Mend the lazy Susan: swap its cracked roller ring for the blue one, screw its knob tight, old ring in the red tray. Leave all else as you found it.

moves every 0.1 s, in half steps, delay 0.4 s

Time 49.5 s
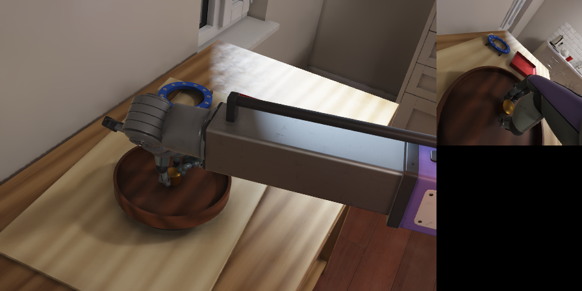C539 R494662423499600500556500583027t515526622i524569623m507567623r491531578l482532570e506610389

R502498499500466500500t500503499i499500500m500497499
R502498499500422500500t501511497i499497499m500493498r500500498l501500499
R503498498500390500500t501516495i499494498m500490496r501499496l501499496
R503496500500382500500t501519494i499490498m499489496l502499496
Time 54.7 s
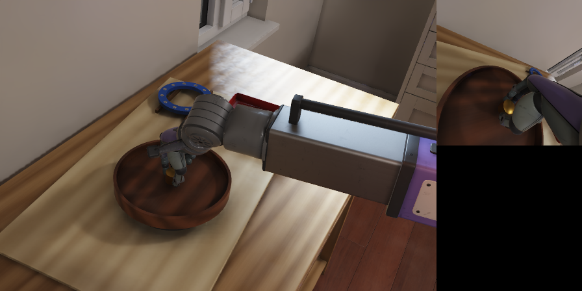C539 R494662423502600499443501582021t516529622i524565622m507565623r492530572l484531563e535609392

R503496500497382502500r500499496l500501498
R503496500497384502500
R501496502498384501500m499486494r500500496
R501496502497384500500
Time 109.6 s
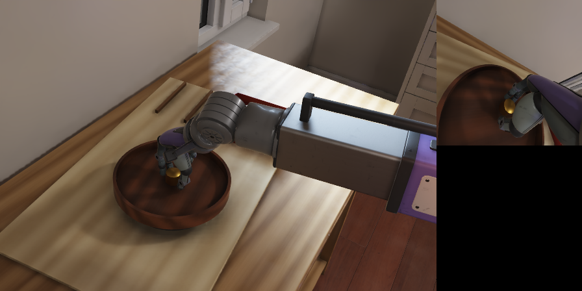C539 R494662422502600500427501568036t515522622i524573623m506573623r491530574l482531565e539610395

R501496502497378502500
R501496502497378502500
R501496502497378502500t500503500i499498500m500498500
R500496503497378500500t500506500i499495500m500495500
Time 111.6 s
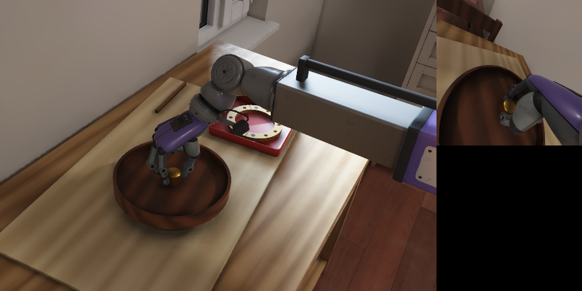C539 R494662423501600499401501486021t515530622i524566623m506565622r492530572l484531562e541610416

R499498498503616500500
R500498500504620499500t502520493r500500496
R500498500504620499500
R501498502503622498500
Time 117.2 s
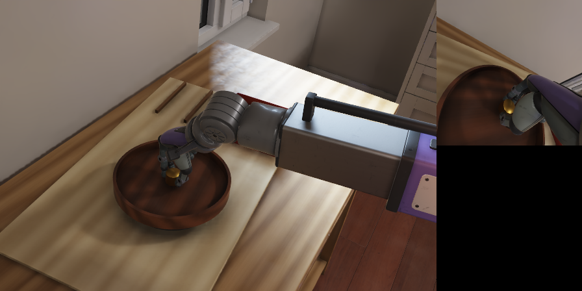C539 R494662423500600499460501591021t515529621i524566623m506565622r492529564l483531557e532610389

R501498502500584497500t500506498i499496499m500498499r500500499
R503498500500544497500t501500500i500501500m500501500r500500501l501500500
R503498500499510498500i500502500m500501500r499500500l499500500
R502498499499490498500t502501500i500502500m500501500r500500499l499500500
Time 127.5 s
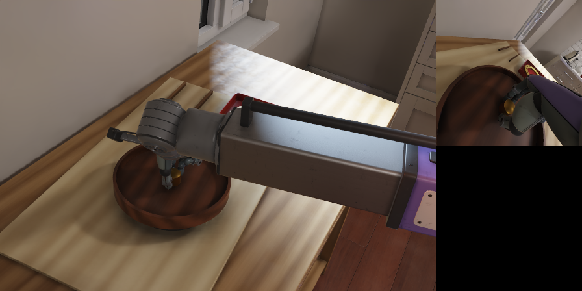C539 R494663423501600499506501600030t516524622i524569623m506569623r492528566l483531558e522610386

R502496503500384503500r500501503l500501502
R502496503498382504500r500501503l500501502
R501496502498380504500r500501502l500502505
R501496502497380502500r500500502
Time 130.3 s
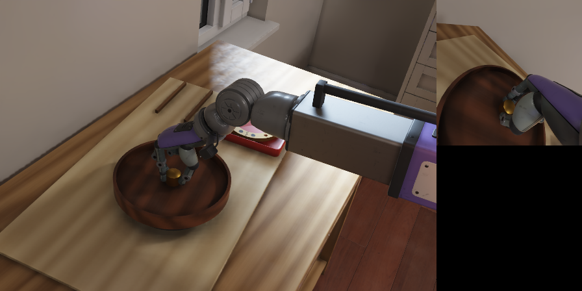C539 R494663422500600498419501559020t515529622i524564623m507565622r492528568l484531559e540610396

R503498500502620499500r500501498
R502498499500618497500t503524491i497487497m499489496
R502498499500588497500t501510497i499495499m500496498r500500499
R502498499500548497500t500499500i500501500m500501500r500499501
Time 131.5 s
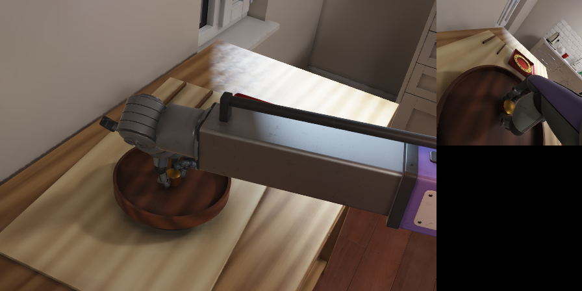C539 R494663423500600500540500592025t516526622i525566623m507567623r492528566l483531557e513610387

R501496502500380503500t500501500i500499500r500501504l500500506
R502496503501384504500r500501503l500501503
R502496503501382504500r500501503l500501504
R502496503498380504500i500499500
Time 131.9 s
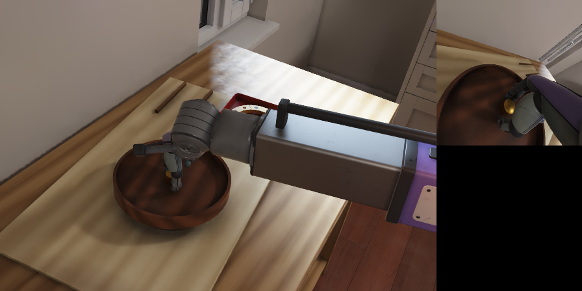C539 R494663422502600499460501592038t515521622i524575623m507574623r492529571l482531563e533610390

R501494504498380504500r500501502l500501502
R500494503498380504500r500501502l500501502
R500496503497380502500
R500496503498378501500i500501500l500500502
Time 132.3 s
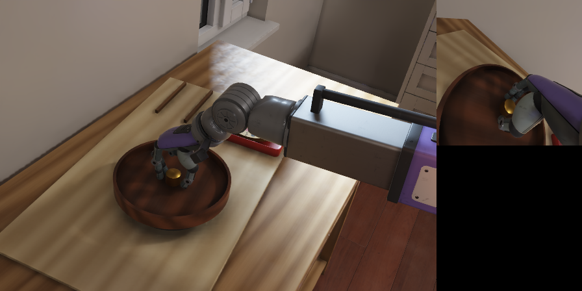C539 R494663422502600501406502534036t515522622i524573623m507573623r492530576l482532567e542610406

R501496502498376501500t500504500i500497500m500496500
R501496502497378500500t500505500i500496500
R501498502497412500500m500495500l500500501
R500498503497458500500t499504500i500496500m500495500
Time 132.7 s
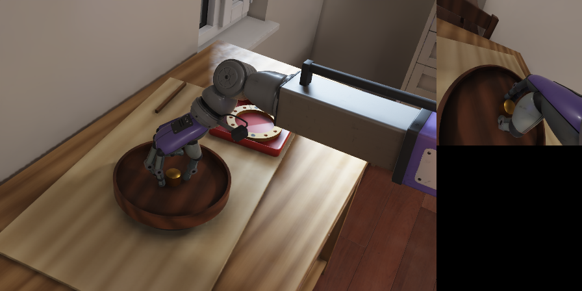C539 R494663422501600501411501454036t515522622i524573623m507573623r492531578l482533569e535610425

Rt499499500i500496500m500495500
R501498502499498498500i500496500m500495500
Ri500496500m500501500
Rt501506499i500498500m500497499r500500499
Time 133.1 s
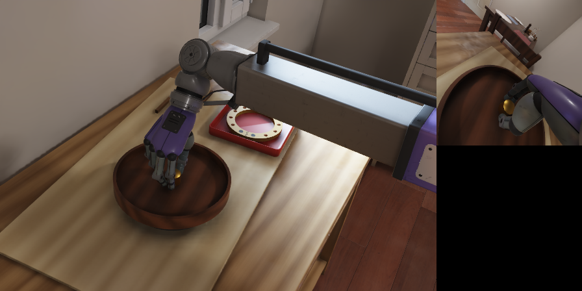C539 R494663423499600501462500408028t516526622i524569623m507568623r492531578l482532570e522611435

R503498500t501515496i499495499m499493497r500499496l501499497
R503498500500502500500t502522493i498491497m499489496
R502498499500532500500t502519493i498490497r500499496l502499496
R502498499500572500500t503519493i499489497m500489496r500499496l502500496
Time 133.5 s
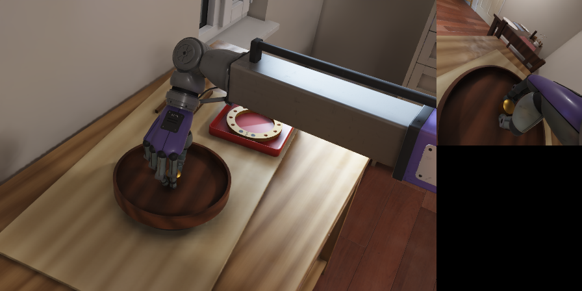C539 R494663423500600500464500407026t515525622i524566623m507566623r492531578l482532570e521611435

R502498499500602500500t502519494r500499496l502500496
R502498499501610502500t502521493m500489496r500499496l501499496
R502498499501612502500t503524491i498487497m499487495r500499496l501499496
R503500498501612502500t504527489i497486496m499486494r500499496l500499496
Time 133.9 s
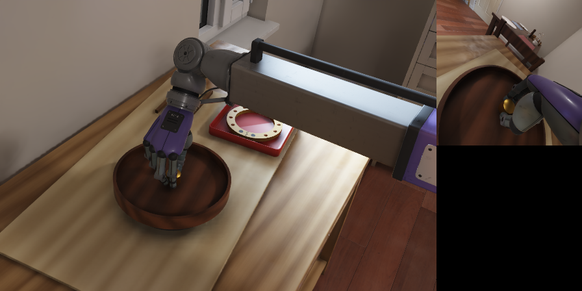C539 R494663423501600500451500413021t515529621i523566623m506565623r492530575l483531567e526611433

R502500499501612502500r500499496
R502500499503612500500r500499496l500500498
R502500499503596500500r500500496l500501498
R502500499503574500500
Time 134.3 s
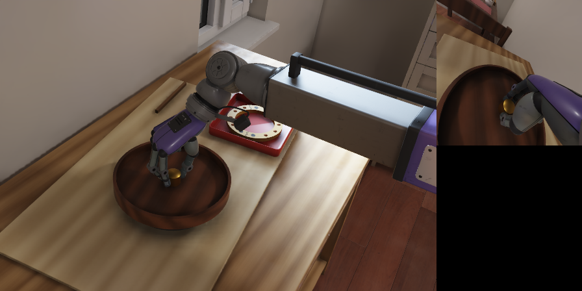C539 R494663423501600499405501470020t514529621i524565623m506564623r492529570l484530561e540611418

R502500499503558500500
R500500500503554500500r500500497
R500500500503554500500
R500500500500554500500
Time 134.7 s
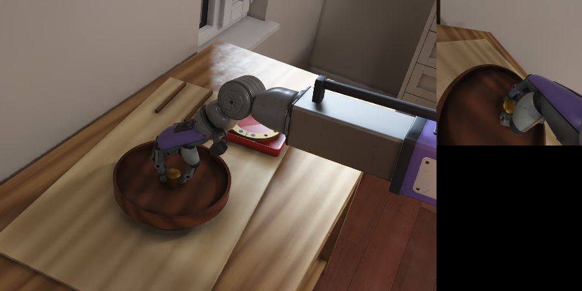C539 R494663423500600499408501539020t515529621i524565623m506564622r492528566l483531558e542610402

R501500502500554500500
R501500502502552499500t509527489i498487497m499484494r499501498
R503500500502544499500
R503500500502532499500t512527489
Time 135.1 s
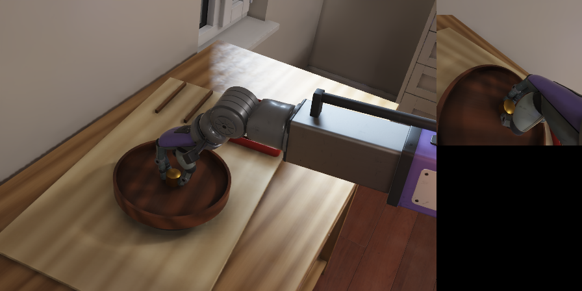C539 R494663422500600500429500570020t511529621i524564622m507565623r492528565l483531557e538611394

R504500502500522500500
R504500502500518500500t514527488m498482492
R503498500500494500500
Rt515527488
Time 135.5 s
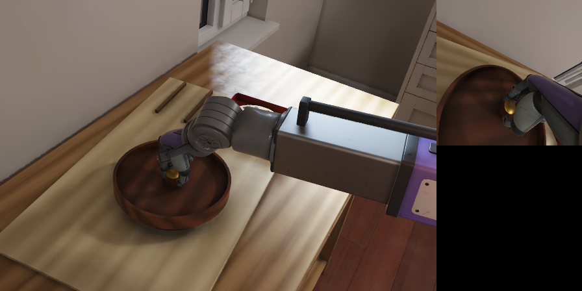C539 R494663422500600500455500589020t508530621i525563623m507566623r492529564l483531557e533611389

hold
hold
Rt514528488
R501498502500508500500
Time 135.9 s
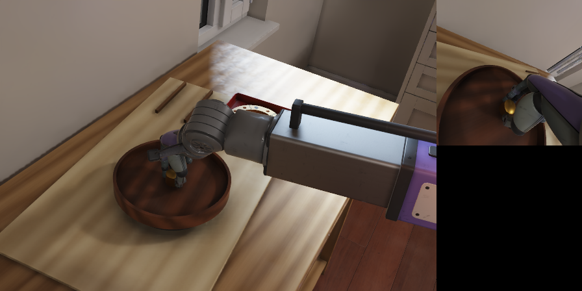C539 R494663422499600500457499590020t510529621i525563623m506566623r492529564l483531557e533611389

R501498502500520500500
R501498502500524500500
R503498500500516500500
hold
Rt506527488
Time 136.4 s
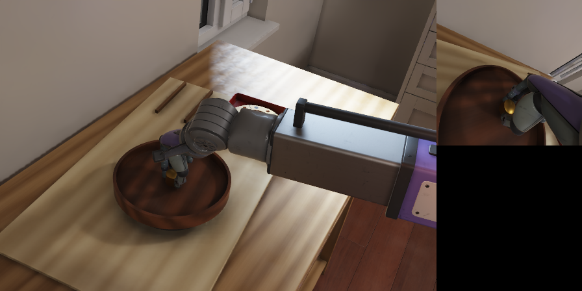C539 R494663422500600500459500591019t517530622i524563623m506565623r492529564l483531557e531611388

hold
R503498500500500500500
hold
hold
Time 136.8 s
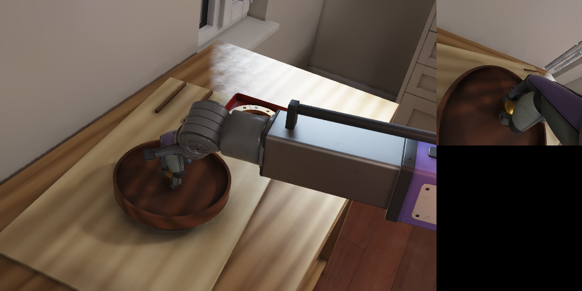C539 R493663422500600501467499594019t517530622i524562622m506566623r492529564l483531557e530611388

hold
R503498500499494498500t505524490i497490497m499484493r500500499
R504498502499486498500t502511497i499496499m500493498
R506498501500486500500t500499500i501500500m500501500r499500500l499500500
R506494501498492501500i501500500r499500500l499500500
R503474500i500501500m500501500r500500499l501500500
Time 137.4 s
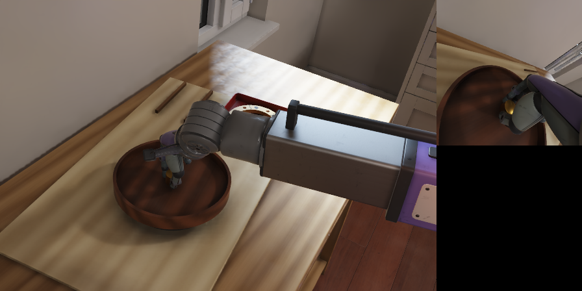C539 R493663422500600501465500594019t517530622i524562622m506566623r492529564l483531557e530611388

R504448499500498500500t499499500m500501500r501500500l501500500
R513420495500490500500t499499500i499501500m500501500
R527410486500480500500t499495500i500505500m500505500r500500502l500500502
R546414477500460500500t499492500i500510500m500508500r499501506l500500504
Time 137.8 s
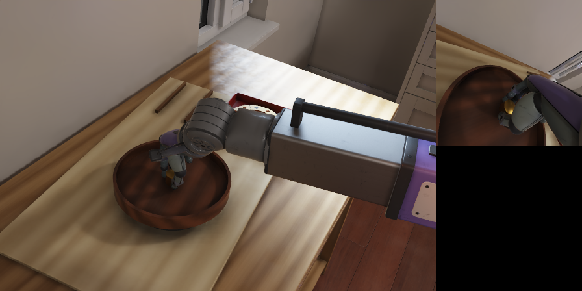C539 R494662422500600500459500591024t518527622i525565623m506568623r491529564l482531556e532609389

R562428469500442500500t499491500i500511500m500510500l500500507
R571438464500434500500t499494500i499508500m500506499l500501510
R570446466498436501500i499505500r500500506l500500505
R556458471498448501500r500500505
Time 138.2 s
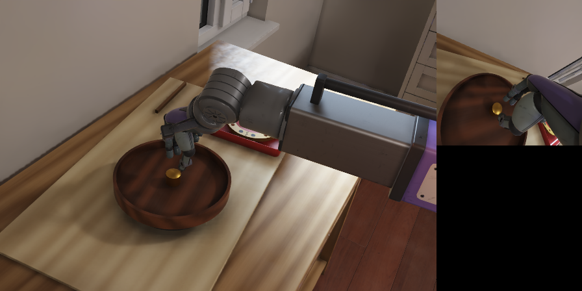C539 R498645420500600500446500584032t517523622i525569623m506572623r492529566l482531558e539596388

R541472481498464501500t499499500r500501504l500501502
R520486490499480498500r500502504l500501505
Rl500501505
hold
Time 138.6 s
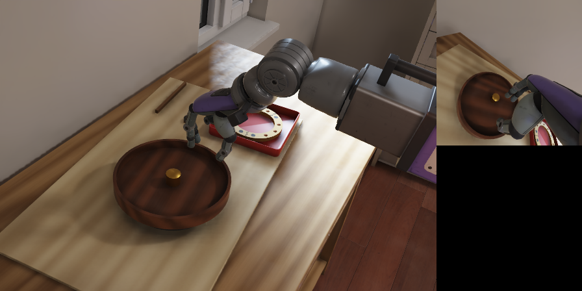C539 R511634413500600501416499555045t516517622i524578623m506578622r492529574l482531565e559587389

hold
hold
hold
hold
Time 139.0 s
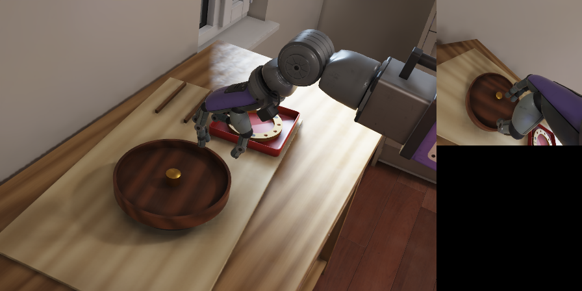C539 R514633412500600500412500547046t515517622i524578623m506578622r492531578l482532570e561586389

R503500500
hold
hold
hold
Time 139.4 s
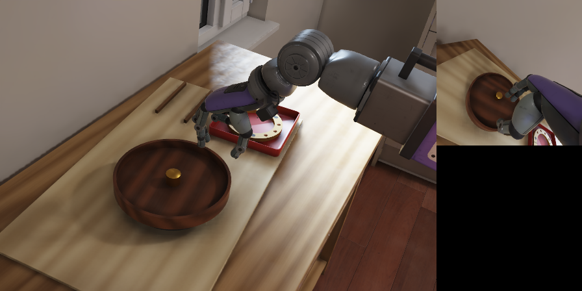C539 R514633412500600500412500547046t515517622i524578623m506578622r492531578l482532570e561586390

hold
hold
hold
hold
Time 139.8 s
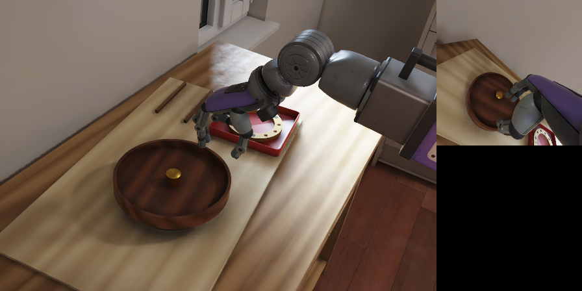C539 R514633412500600500412500547046t515517622i524578623m506578622r492531578l482532570e562586389

done
